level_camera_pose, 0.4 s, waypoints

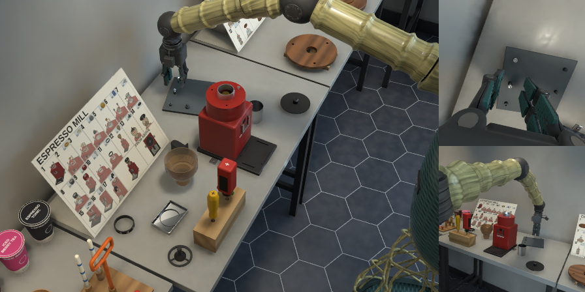R -159 1386 1520, 0 100 0, 96 0 -30, 42. Base. Camera 1452, 0 75 66, 100 0 0
R460846630500600500596500470042 B500500500

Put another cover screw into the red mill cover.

R460853630499600501596501471028
